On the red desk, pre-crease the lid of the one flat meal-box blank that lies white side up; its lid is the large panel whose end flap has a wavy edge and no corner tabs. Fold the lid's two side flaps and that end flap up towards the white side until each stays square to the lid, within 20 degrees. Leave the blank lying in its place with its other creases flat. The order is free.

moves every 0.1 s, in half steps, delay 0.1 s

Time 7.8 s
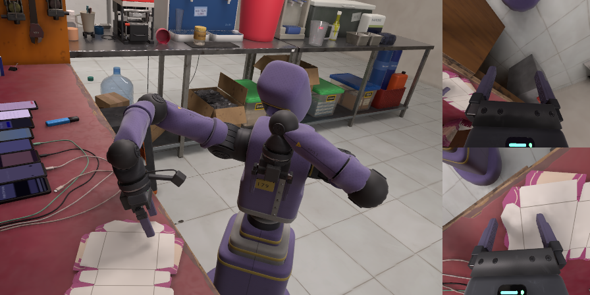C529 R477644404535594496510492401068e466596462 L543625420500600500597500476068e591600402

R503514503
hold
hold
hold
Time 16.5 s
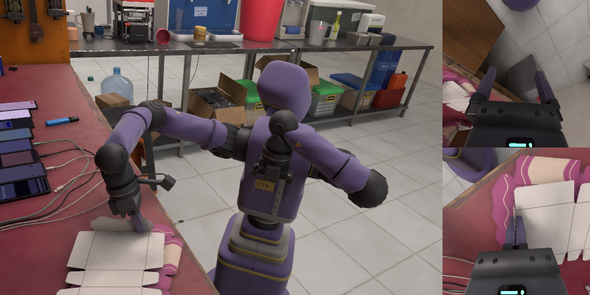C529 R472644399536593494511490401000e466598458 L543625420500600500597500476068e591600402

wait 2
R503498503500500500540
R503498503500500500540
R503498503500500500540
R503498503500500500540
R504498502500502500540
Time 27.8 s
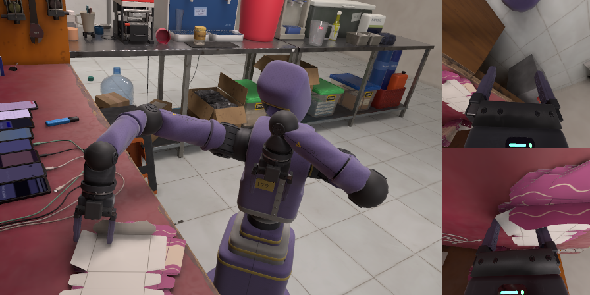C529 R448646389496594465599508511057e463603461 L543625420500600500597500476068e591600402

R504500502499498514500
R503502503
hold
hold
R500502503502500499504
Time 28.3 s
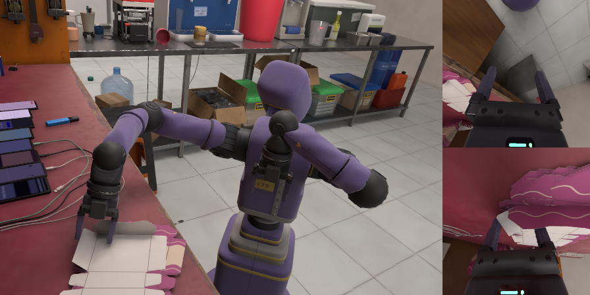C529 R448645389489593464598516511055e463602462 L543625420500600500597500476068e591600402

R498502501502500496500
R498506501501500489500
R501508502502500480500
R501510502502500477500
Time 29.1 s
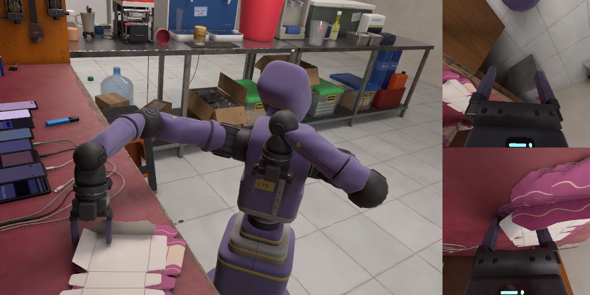C529 R447647389509594467599494511059e464604458 L543625420500600500597500476068e591600402

R503502503500500503497
R505502503499500506500
R505502503499500508500
R504500502499500508497
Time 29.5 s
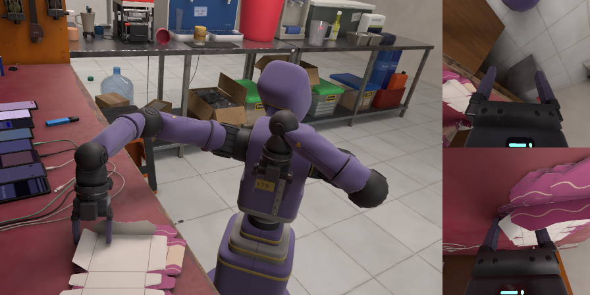C529 R448647389508594466599496511056e463604459 L543625420500600500597500476068e591600402

R505500503499500511500
R504500502499500514497
R504500502500500516500
R504500505500500518497
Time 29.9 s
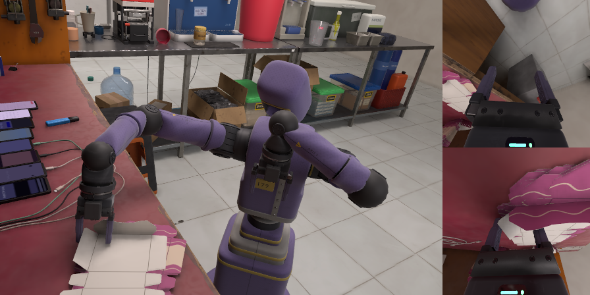C529 R448646389500594465599504511050e463603460 L543625420500600500597500476068e591600402

R505500503498500517500
R504500502499500514497
hold
R503502503501498504497
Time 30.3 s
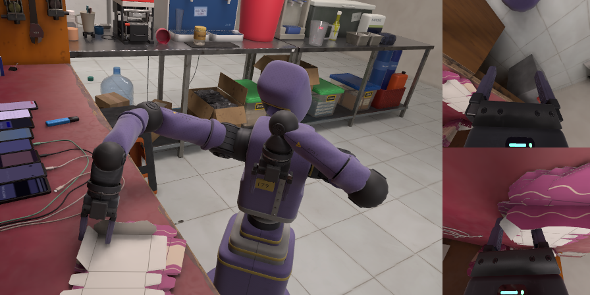C529 R449645389490593464598515511044e463602462 L543625420500600500597500476068e591600402

R503504503500498503496
hold
hold
R503498503503502487460
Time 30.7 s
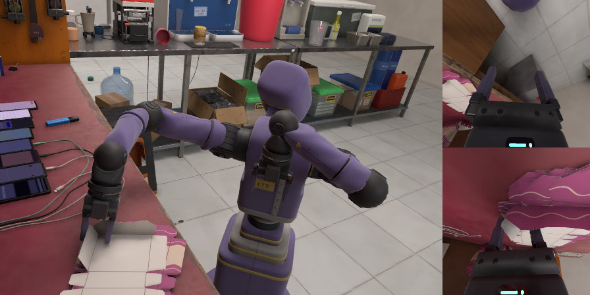C529 R449645389490592463598515511040e463602463 L543625420500600500597500476068e591600402

R505492503505502475500
R504492502504500476500
R503496503502498480500
hold
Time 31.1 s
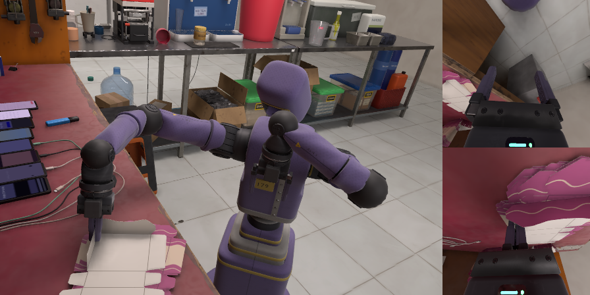C529 R449645389505594466599499511000e463602460 L543625420500600500597500476068e591600402

R504498502499500496500
R505494503
R509490505
R524492506
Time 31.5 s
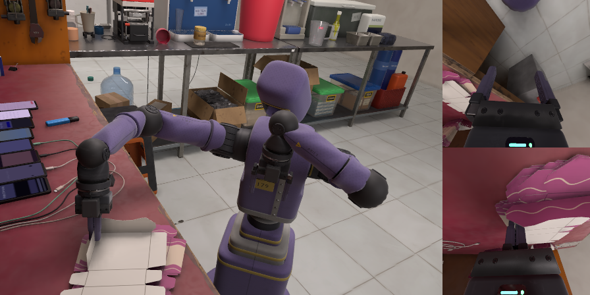C529 R449644389509594466599495511000e464603459 L543625420500600500597500476068e591600402

R536496509501502502500
R543496511
R545498510
R538502508
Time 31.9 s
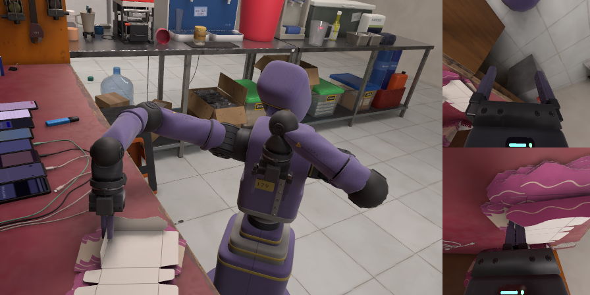C529 R456644391507594467599496510000e463601462 L543625420500600500597500476068e591600402

R524506506
R511504504
hold
hold
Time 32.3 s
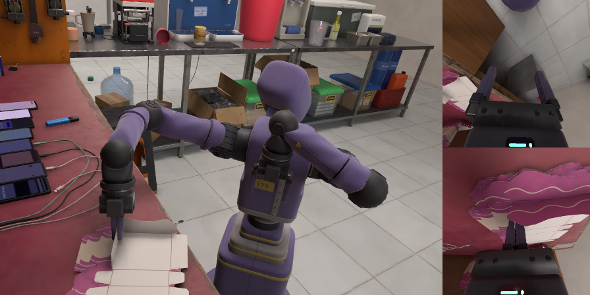C529 R460645391507594467599496510000e463601464 L543625420500600500597500476068e591600402

hold
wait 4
R501496502500502500540
R501496502500502500540
R504498502498500501540
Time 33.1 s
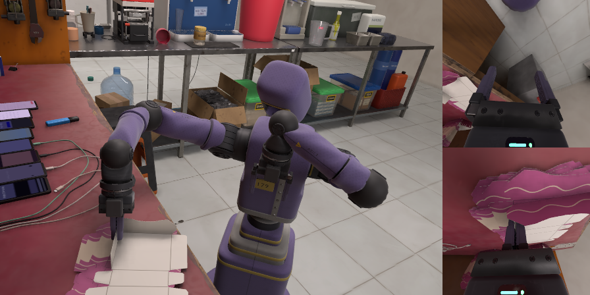C529 R460644391507594467599496510008e463601464 L543625420500600500597500476068e591600402

R504500502498500501540
R503498503500500500538
hold
hold
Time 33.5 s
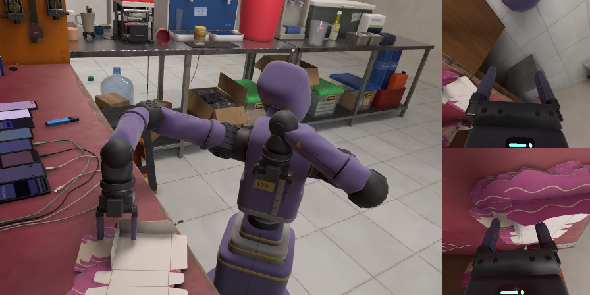C529 R460644391507594466599496510066e463601464 L543625420500600500597500476068e591600402

hold
R514480501
R536446499500500503500
R561438496498500507500e514472486
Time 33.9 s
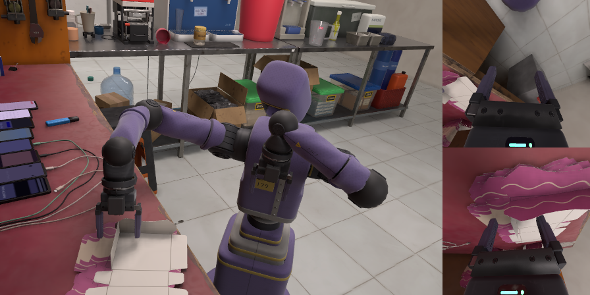C529 R462641391507594466599496510068e463601464 L543625420500600500597500476068e591600402

R587456492498500510500e517472480
R599484491499500511500
R600510492501500510500
R584530495499498508500
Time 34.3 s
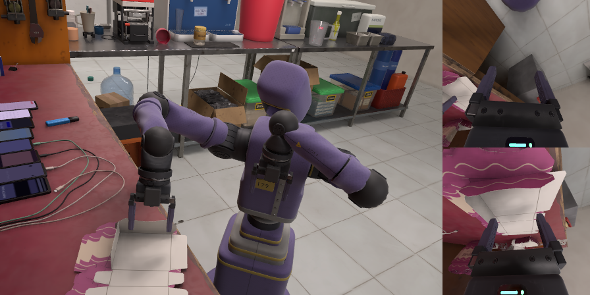C529 R481634389499594465599504509068e467594461 L543625420500600500597500476068e591600402

R557546497499498506500
R531542500
R514520501
hold
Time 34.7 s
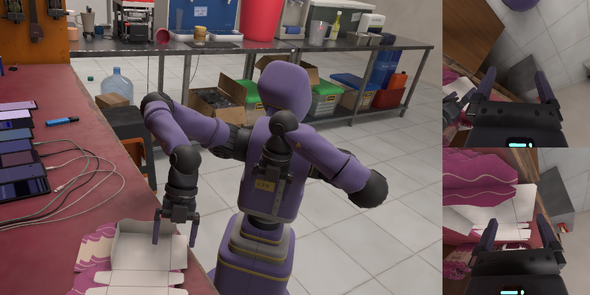C529 R491642388496594465599508510068e470591456 L543625420500600500597500476068e591600402

hold
hold
R501510504
R501518504
R500522503
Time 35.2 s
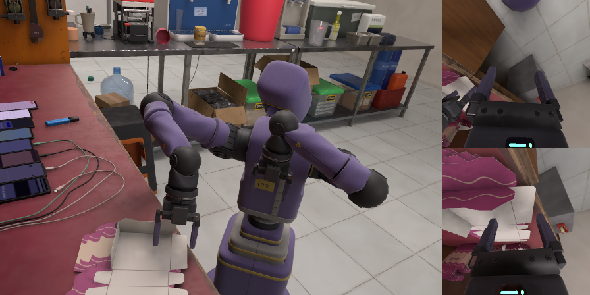C529 R491643388497594465599507510068e470592456 L543625420500600500597500476068e591600402

R503522503
R503512503
hold
hold
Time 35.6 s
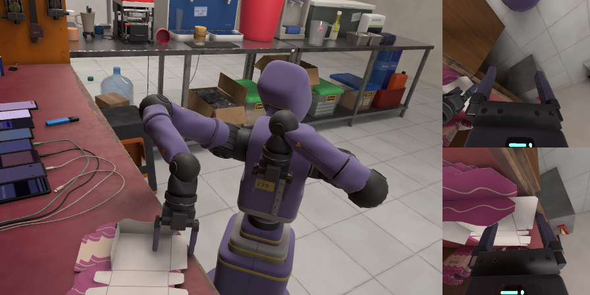C529 R491647389496593465599508510068e469593456 L543625420500600500597500476068e591600402

R503504503502500499497
hold
hold
R503504503500500497497
R503504503501500492497
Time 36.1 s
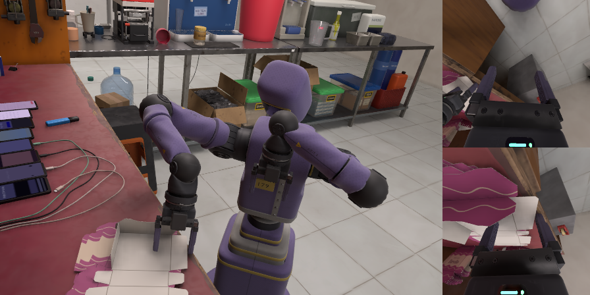C529 R491647389496594465599508510065e469593456 L543625420500600500597500476068e591600402

R503502503503500485497
R501500502503500479500
R501500502502500477497
R501500502504502476500
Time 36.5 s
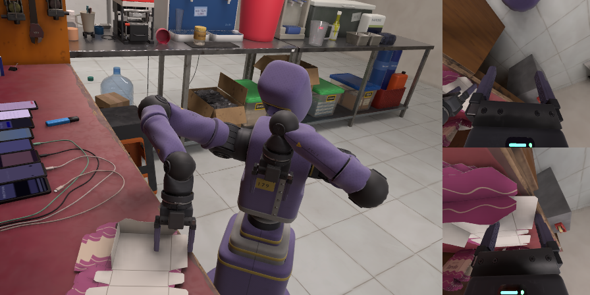C529 R491646389504594466599499511062e468595457 L543625420500600500597500476068e591600402

R501500502504502476497
R501502502
R501504502501500494497
R501504502500500497496
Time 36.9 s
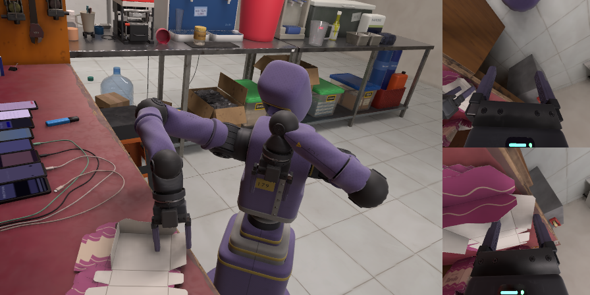C529 R491645389517593467598486510057e466597458 L543625420500600500597500476068e591600402

hold
R500506503502502499503
R501506502501502502500
R504506502499500506500
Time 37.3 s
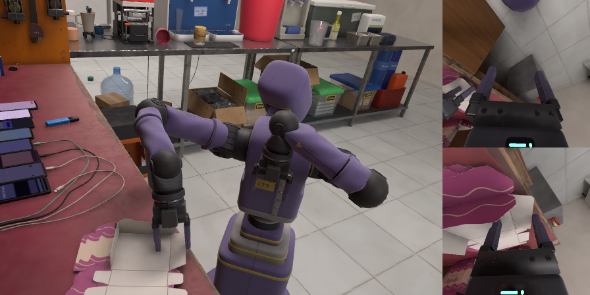C529 R492645389518593467598485510056e466597458 L543625420500600500597500476068e591600402

R504508502499500514500
R504510502499500521500
R503510503499500524500
R503510503498500523500
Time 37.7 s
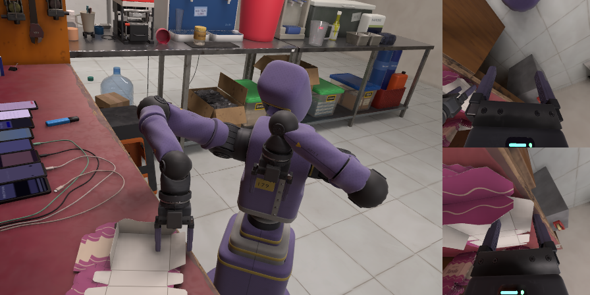C529 R492646389505594466599498510056e468595457 L543625420500600500597500476068e591600402

R503508503499500514500
hold
hold
R501504502500500497497
R500504503501500494500
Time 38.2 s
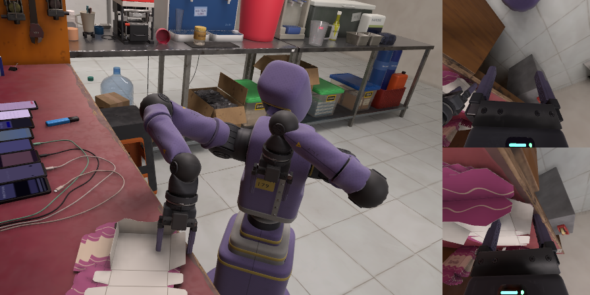C529 R492647389496594465599508510057e469592456 L543625420500600500597500476068e591600402

R498502501501500492500
R500502503502500490497
R500502503503500487500
R498502501503500485497
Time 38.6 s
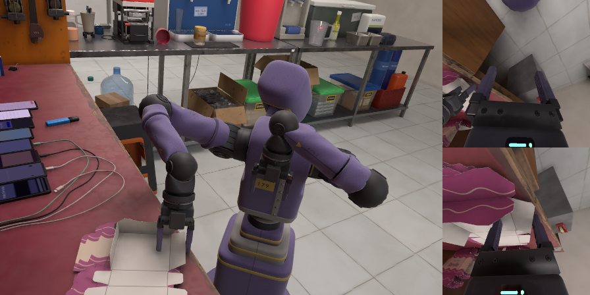C529 R491647389501594465599503510051e469593457 L543625420500600500597500476068e591600402

R498502501502502483500
R498502501502502483497
R498502501502500483500
R500502503503500485497
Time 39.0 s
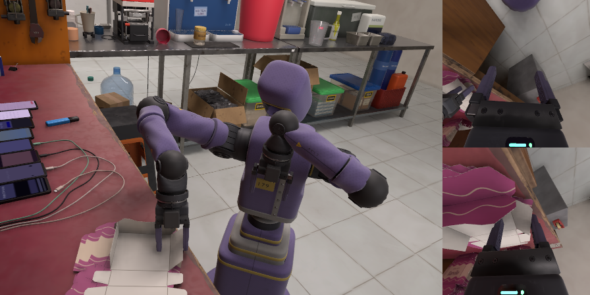C529 R491646389511593466599492510045e467596458 L543625420500600500597500476068e591600402

R501504502502500490500
R501506502502500496497
hold
hold
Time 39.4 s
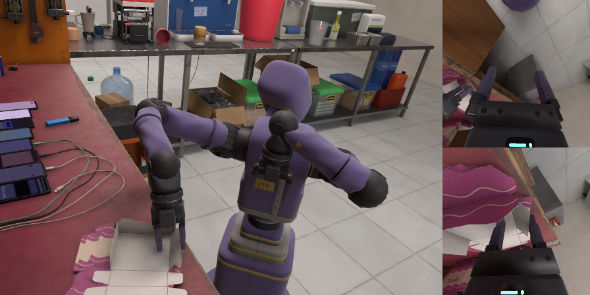C529 R490646389518593467598485510039e466597458 L543625420500600500597500476068e591600402

R498498501499500514461
R494494502498500525500
R498494501498498525500
R503496503498498520500e510492487
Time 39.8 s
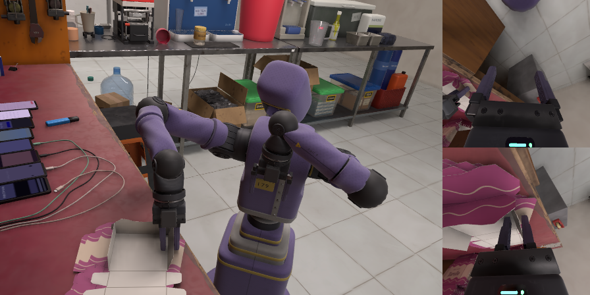C529 R489645388509594466599494510011e467595458 L543625420500600500597500476068e591600402

R503498503499500511500
R503498503
R500494503
R496492501
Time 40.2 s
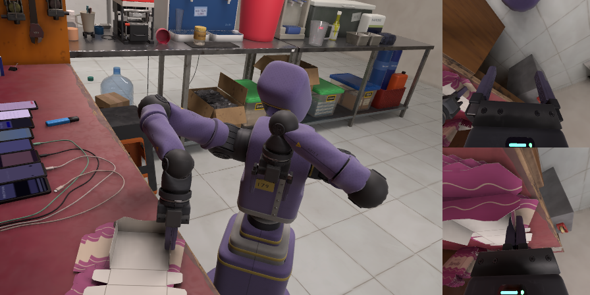C529 R489645388500594466599504511000e468594457 L543625420500600500597500476068e591600402

R484494500
R473496499
R474502500
R481504503
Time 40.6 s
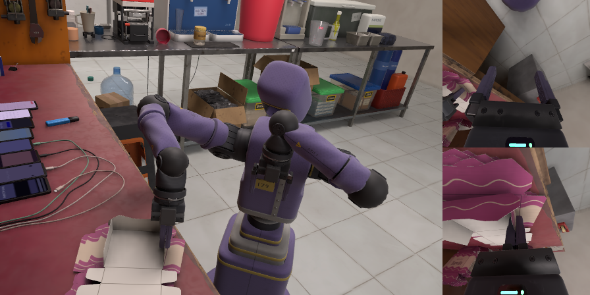C529 R486644388500594466599504511000e467594458 L543625420500600500597500476068e591600402

R491502502
hold
R503498500500502503500
hold
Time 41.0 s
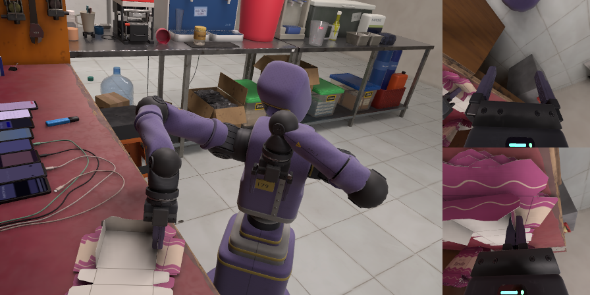C529 R483645388500594466599504511000e467595459 L543625420500600500597500476068e591600402

hold
R503498503500500500540
R503498503499500498540
R501498502500500500540
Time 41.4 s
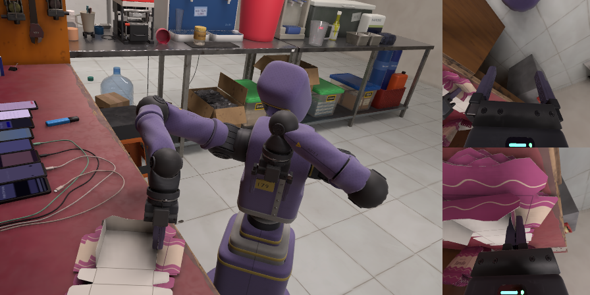C529 R483645388499594466599505510000e467595458 L543625420500600500597500476068e591600402

R501498502500500500540
R503500503500500500540
R503500503500500500534
hold
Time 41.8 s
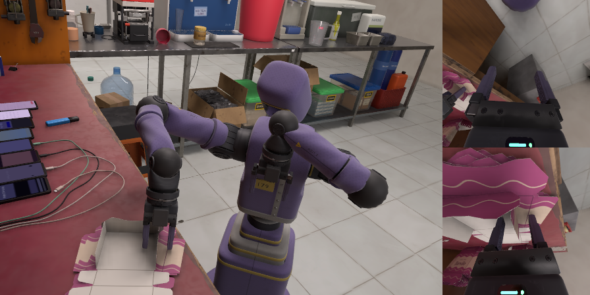C529 R483645388500594466599504510049e467595459 L543625420500600500597500476068e591600402

hold
R503494503
R503474503
R504448502
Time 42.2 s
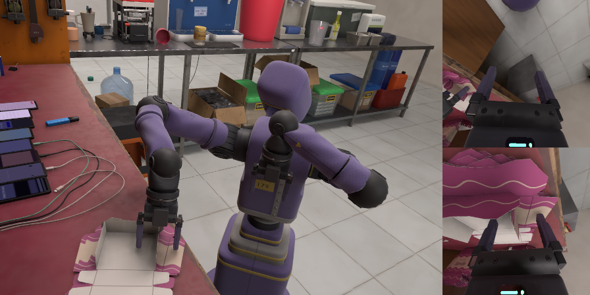C529 R483645388500594466599504510068e467595459 L543625420500600500597500476068e591600402

R505426503
R506412508
R513410513
R518418519
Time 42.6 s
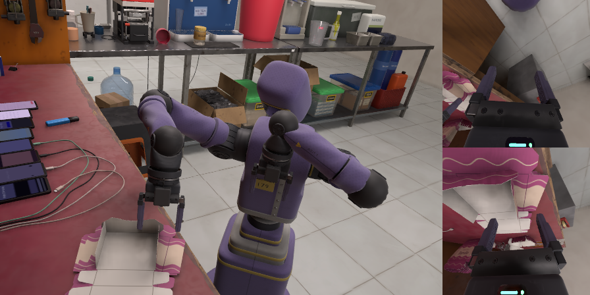C529 R483629389500594466599504510068e469590460 L543625420500600500597500476068e591600402

R519438520
R517460517
R510480509
hold
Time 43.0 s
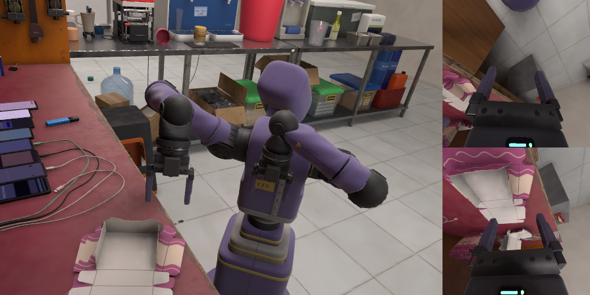C529 R487616392500594466599504510068e472585462 L543625420500600500597500476068e591600402

hold
hold
R504498502
hold
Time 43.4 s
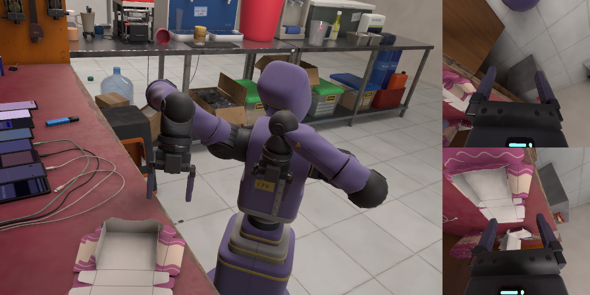C529 R487615392500594466599504510068e473585462 L543625420500600500597500476068e591600402

hold
hold
hold
hold
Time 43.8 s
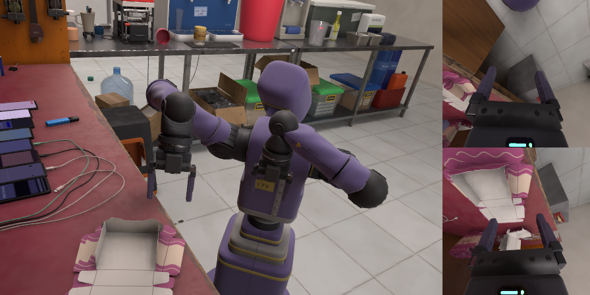C529 R487615392500594466599504510068e473584462 L543625420500600500597500476068e591600402

done
